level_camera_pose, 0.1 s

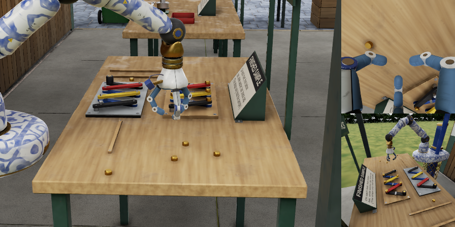R 4 566 1572, 0 100 0, -25 0 97, 46, tips 0 -31 132, 27 16 132, -27 16 132. Base. Camera 1491, 0 34 94, 100 0 0
R501642643500600500475500597046t500500500i500500500m500500500 B500500500

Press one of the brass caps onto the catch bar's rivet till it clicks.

R506643634501600499477501597047m501501500
